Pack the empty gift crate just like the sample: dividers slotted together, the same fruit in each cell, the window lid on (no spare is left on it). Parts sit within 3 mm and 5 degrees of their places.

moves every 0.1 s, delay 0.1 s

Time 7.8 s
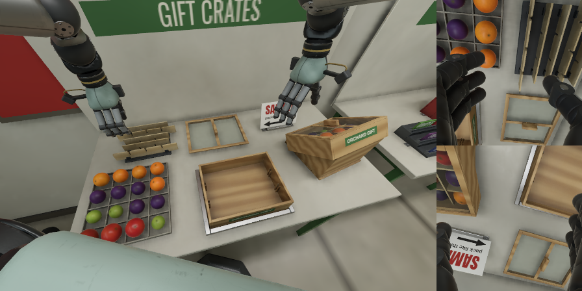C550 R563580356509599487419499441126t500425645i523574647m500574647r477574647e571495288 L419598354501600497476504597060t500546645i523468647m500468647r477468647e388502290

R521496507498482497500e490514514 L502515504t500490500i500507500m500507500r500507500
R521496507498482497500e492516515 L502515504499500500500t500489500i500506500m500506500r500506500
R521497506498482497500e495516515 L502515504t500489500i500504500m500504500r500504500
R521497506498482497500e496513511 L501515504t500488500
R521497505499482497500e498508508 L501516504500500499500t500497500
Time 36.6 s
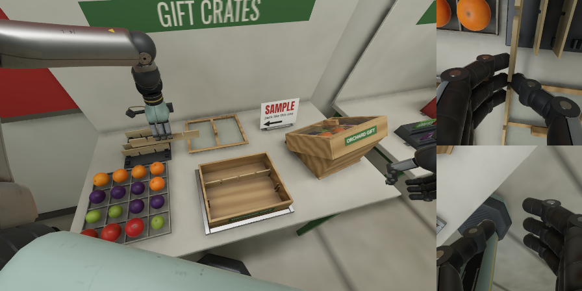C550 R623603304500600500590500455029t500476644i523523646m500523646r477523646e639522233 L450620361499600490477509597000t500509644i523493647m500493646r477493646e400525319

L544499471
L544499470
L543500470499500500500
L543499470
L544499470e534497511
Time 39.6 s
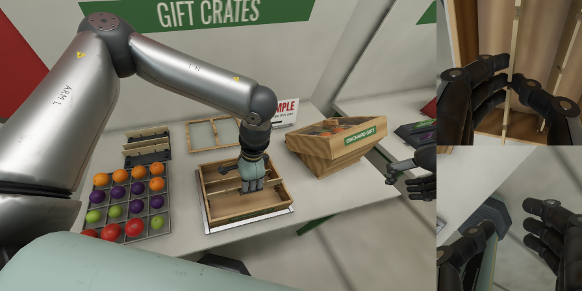C550 R622603304500600500590500455029t500476644i523523646m500523646r477523646e639522234 L522630315502599487475513596000t500509644i523494647m500493646r477493646e453531332

L499515499
L499516500
L498516499
L498515499
L498512500
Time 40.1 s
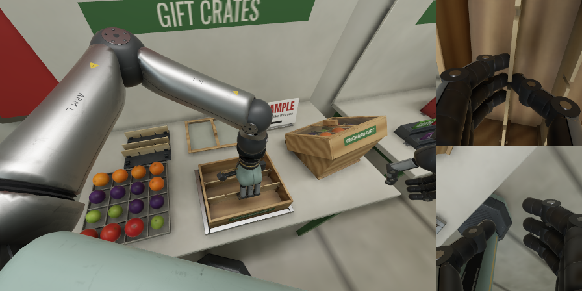C550 R622603304500600500590500455029t500476644i523523646m500523646r477523646e639522234 L522639315502599487475513596000t500509644i523494647m500493646r477493646e454537334

L499507500
L499503499
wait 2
L499499499t500493497i500506498m500503499r500504499
Lt500499500i500501500m500501500r500501500
Lt500501500i500499500m500499500r500499500
L499499499
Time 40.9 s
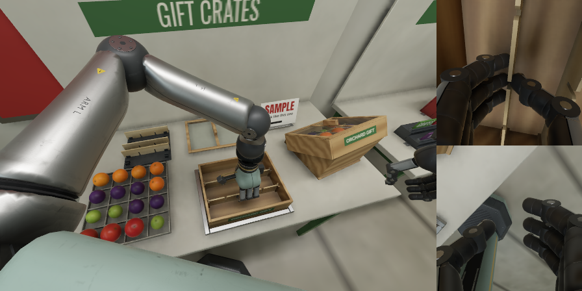C550 R622603304500600500590500455029t500476644i523523646m500523646r477523646e639522234 L522643315502599487475513596000t500510645i523493647m500492647r477492647e454539334

Lt500501499i500499499m500499499r500499499
L499497499i500499500m500499500r500499500
L498487499t500505500i500495500m500495500r500495500
L497476500t500510500i500490500m500491500r500492500e496483497
L493466503i500490499m500491500r500491500
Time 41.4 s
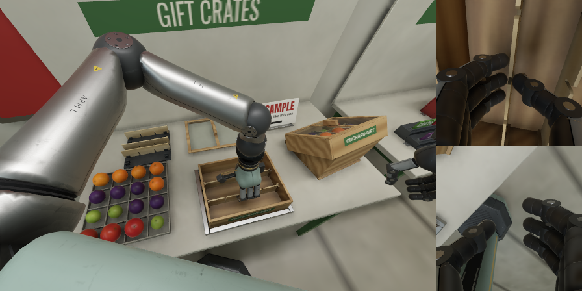C550 R622603304500600500590500455029t500476644i523523646m500523646r477523646e639522233 L521639315502599487475513596007t500513644i523489647m500489646r477489647e454538334

L486463507t500506500
L471475516i500497500
L458492523
L452499527500501500500e458496497
L451500527501501501500e459496495
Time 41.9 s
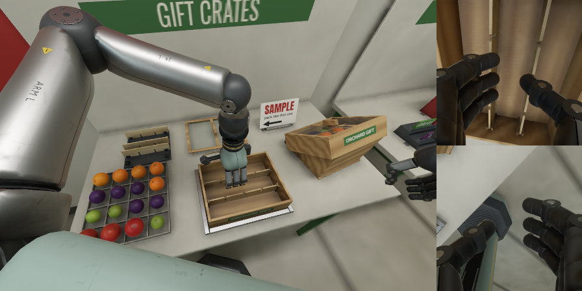C550 R622603304499600500590500455029t500476644i523523646m500523646r477523646e639522234 L507627323502599487475513596022t500521645i523481647m500482646r477481647e439529332

L452499526e461497493
L452500526e461499491
L453499527501500500500e463498489
L452500527
L452500527
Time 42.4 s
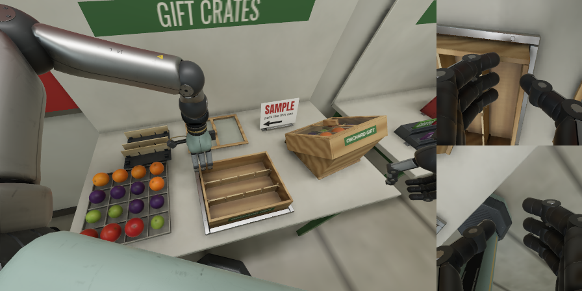C550 R623603304499600500590500455029t500476644i523523646m500523646r477523646e639522233 L482627338502599488476512596022t500521645i523481647m500481646r477481647e417527328

L452500527501500501500
L452499526
L452499526
L452499526501500500500e481500489
L452499527e485499490
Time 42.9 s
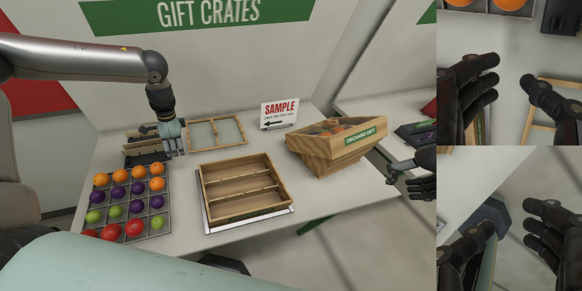C550 R623603304500600500590500455029t500476644i523523646m500523646r477523646e639522233 L456627353502599488476512596022t500521645i523481647m500481646r477481647e400529321

L454499526502500501500e489501493
L453500526e491503495
L453500526e494501496
L453501526
L458505523501501500500
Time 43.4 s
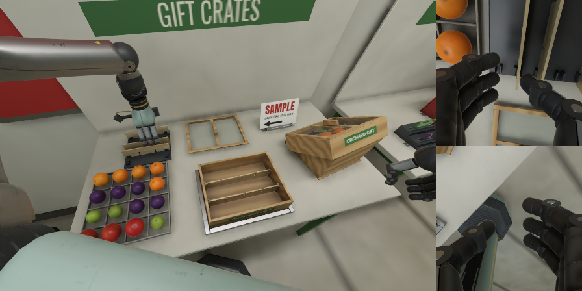C550 R623603304500600500590500455029t500476644i523523646m500523646r477523646e639522233 L430628368502599490476510597022t500521645i523481647m500481646r477481647e393529316

L465512519
L478517511
L491518504
L498511501
hold
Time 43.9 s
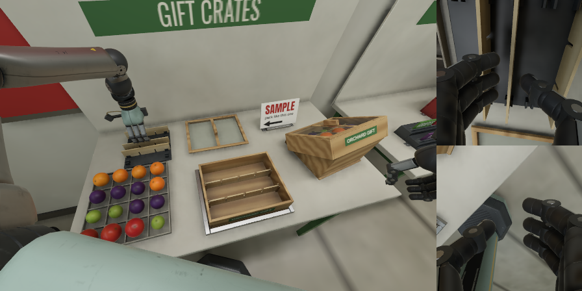C550 R623603304500600500590500455029t500476644i523523646m500523646r477523646e640522233 L417635375502599490477510597022t500521645i523481647m500481646r477481647e393534317

hold
hold
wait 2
L501500499
hold
hold
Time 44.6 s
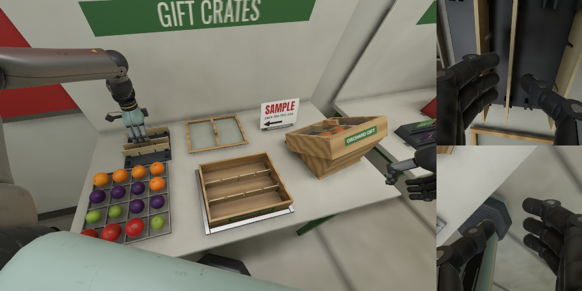C550 R623603304500600500590500455029t500476644i523523646m500523646r477523646e639522233 L417635375501600490477510597022t500521645i523481647m500481646r477481647e393534317

hold
L500506498t500497500i500504500m500503500r500504500
L500512498t500496500i500505500m500504500r500505500
L500513498i500505500m500504500r500505500e500512503
L500510499t500496500i500505500m500504500r500505500e500512503
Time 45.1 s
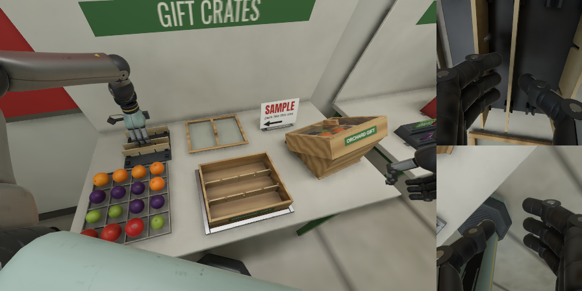C550 R623603304500600500590500455029t500476644i523523646m500523646r477523646e639522233 L418639375501600490477510597017t500519645i523484647m500484646r477484647e393536318

L499507499500499500500t500496500i500505500m500504500r500505500e500509502
L499503499t500496500i500505500m500504500r500505500e501506502
Lt500496500i500505500m500504500r500505500e500505501
Lt500496500i500505500m500505500r500505500
Lt500496500i500505500r500505500
